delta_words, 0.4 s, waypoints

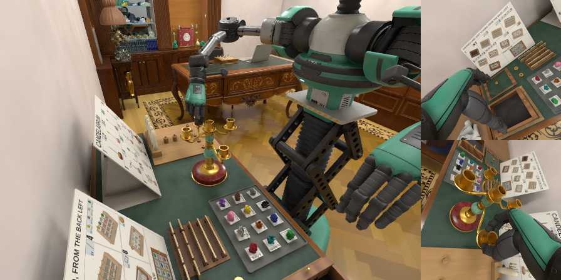R -46 383 762, -10 99 6, 2 6 -100, 27, tips 17 27 124, 24 67 126, 6 69 125, -10 43 56, -22 41 51. L 263 264 242, 0 100 -1, 91 0 40, 96, tips 15 12 123, 21 -106 124, 4 -106 125, -13 -107 122, -28 -104 102. Base. Camera 579, 0 53 85, 100 0 0

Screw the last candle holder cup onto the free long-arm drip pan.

R left 3 ccw 45 tipright 3 close 1t499501500i500500500m500501500r500500500l501499501 L right 0 tipaway 0 B500500500
